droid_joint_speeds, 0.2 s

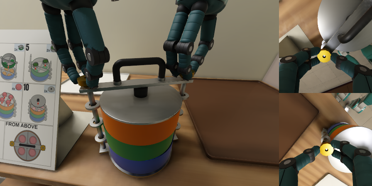R joints 88 51 -64 110 95 -94 -51, 405 -96 193, -3 3 -100, -61 79 4, 20, tips 0 -19 145, 12 18 146, -12 19 146. L joints 115 52 -95 118 -76 72 -48, 369 81 194, 3 3 -100, -69 -72 -4, 18, tips 0 18 145, 12 -18 146, -12 -18 146. Torso joints 481. Base. Head -1 30. Camera 199 -1 260, 87 -1 -50, -1 -100 0

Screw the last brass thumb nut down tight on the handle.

[-0.03, 0.07, -0.02, 0.13, -0.08, 0.12, 2.06, 0.96, 0.000, 0.000, 0.000, 0.000, 0.000, 0.000, 0.000, 0.000, 0.000, -0.17, 0.07, 0.13, 0.07, -0.14, 0.02, -1.97, 0.97, 0.000, 0.000, 0.000, 0.000, 0.000, 0.000, 0.000, 0.000, 0.000, 0.006, 0.000, 0.000, 0.00, 0.00, 0.00]
